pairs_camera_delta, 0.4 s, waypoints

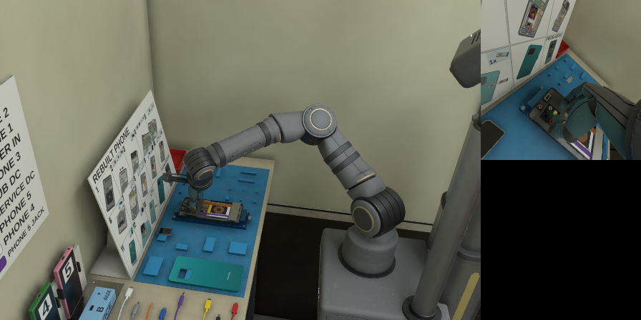R -128 124 1366, -17 88 45, 14 -43 89, 8, tips 15 26 91, 14 55 95, 5 37 62. Base. Camera 928, 3 -82 -57

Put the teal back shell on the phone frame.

position x=+1 y=-3 z=-5 grip=+12 thumb thumb_x=-1 thumb_y=-11 thumb_z=+0 index index_x=-1 index_y=+9 index_z=-4 middle middle_x=+0 middle_y=+0 middle_z=+0 | base forward=+0 left=+0 turn_left=+0.0
